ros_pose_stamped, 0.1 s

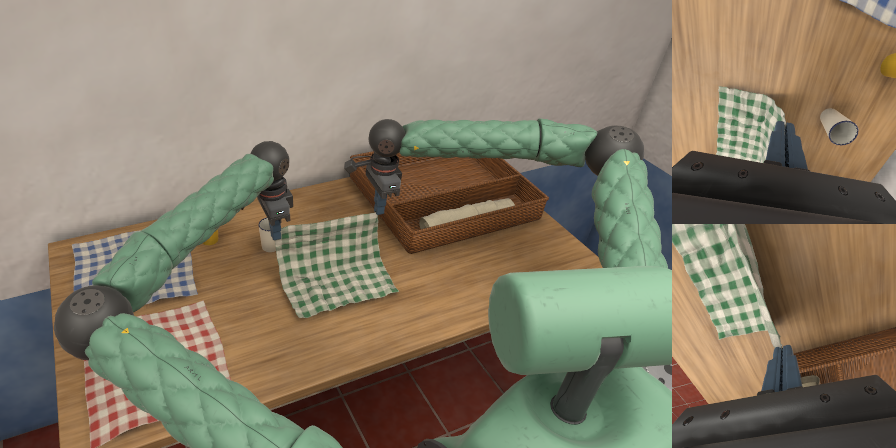R 798 -212 153, 0 1 -100, 99 -17 0, 1. L 827 68 153, -1 -3 -100, 99 -11 0, 2. Base. Camera -130 466 1019, 67 -40 -63, -48 -87 4
right_pose: {position: {x: 0.7979, y: -0.2124, z: 0.1535}, orientation: {x: -0.765, y: -0.644, z: -0.001, w: 0.004}}
right_gripper: {position: 0.0007}
left_pose: {position: {x: 0.8267, y: 0.0676, z: 0.1526}, orientation: {x: 0.744, y: 0.668, z: -0.014, w: 0.011}}
left_gripper: {position: 0.0016}
base: {forward: 0.0000, left: 0.0000, turn_left: 0.000}

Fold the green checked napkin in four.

right_pose: {position: {x: 0.7946, y: -0.2135, z: 0.1531}, orientation: {x: -0.765, y: -0.644, z: 0.000, w: 0.001}}
right_gripper: {position: 0.0017}
left_pose: {position: {x: 0.8255, y: 0.0682, z: 0.1532}, orientation: {x: 0.744, y: 0.668, z: -0.012, w: 0.010}}
left_gripper: {position: 0.0002}
